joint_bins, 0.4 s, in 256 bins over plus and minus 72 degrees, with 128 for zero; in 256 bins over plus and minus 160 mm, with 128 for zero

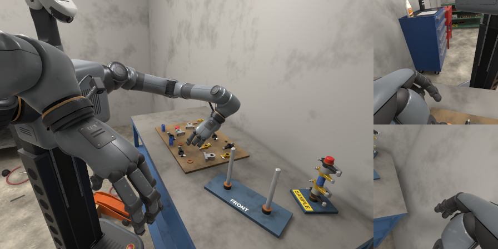R joints 58 88 -32 105 -98 79 -146, 548 -258 331, 0 0 -100, 100 0 0, 96, tips 17 -13 122, 29 106 123, 6 107 125, -18 107 121. L joints 37 62 -28 98 113 -106 -47, 451 266 130, -44 14 -89, 14 99 9, 23, tips 17 -18 123, 26 -71 125, 6 -44 74, -13 -40 67. Torso joints 688. Base. Camera 743 -440 586, -38 81 -44, 90 44 3

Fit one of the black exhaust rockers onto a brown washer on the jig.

128 128 128 128 128 128 128 255 128 128 128 128 128 128 128 128 128 128 128 128 140 137 92 139 127 127 90 59 128 128 128 128 126 128 128 127 128 128 128 129 128 128 128 128
